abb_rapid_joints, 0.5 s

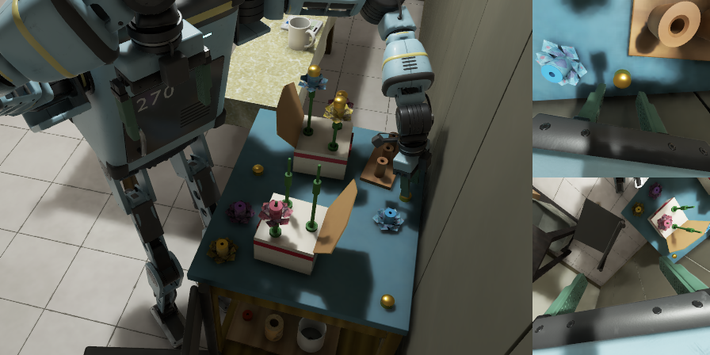R joints 143 33 -85 88 -56 115 -116, 395 -174 559, 0 0 -100, 0 100 0, 110. L joints 102 61 -119 93 77 -52 53, 488 421 51, 20 4 -98, -25 97 -1, 47. Torso joints 492. Base. Camera 918 -437 1055, -51 44 -74, 64 77 1
T_ROB_R: MoveAbsJ [142.7,32.9,-85.1,87.8,-55.7,115.0,-115.7], vmax, fine, tool0;
T_ROB_R: g_MoveTo 110.0;
T_ROB_L: MoveAbsJ [101.5,61.0,-118.7,92.7,76.8,-51.6,53.1], vmax, fine, tool0;
T_ROB_L: g_MoveTo 47.0;
Set_torso [491.7];
Set_base [0.0,0.0,0.0];

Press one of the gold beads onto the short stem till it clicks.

T_ROB_L: MoveAbsJ [98.3,59.7,-118.8,90.9,75.2,-48.9,54.3], vmax, fine, tool0;
Set_base [-0.1,-0.1,0.0];
